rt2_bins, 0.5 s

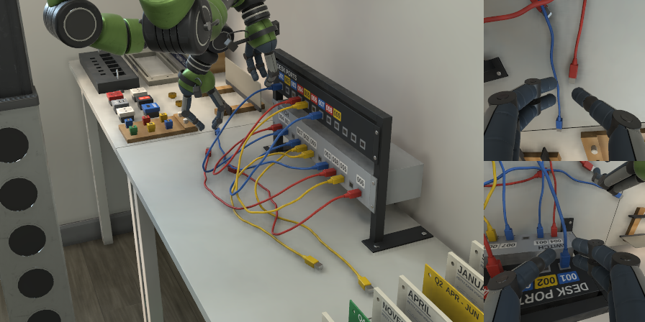R 463 168 1030, 16 26 -95, -15 96 24, 19, tips 0 -19 146, 12 18 147, -12 17 147. L 359 289 886, 18 -5 -98, -91 38 -18, 18, tips 0 18 145, 12 -17 146, -12 -17 146. Base. Camera -114 -1194 1527, 32 84 -43, 93 -37 -3

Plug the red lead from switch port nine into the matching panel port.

0 96 48 126 153 121 80 218 128 128 128 128 128 128 128 128 128 128 128 128 128 128 128 219 128 128 128 128 128 128 128 128 128 128 128 128
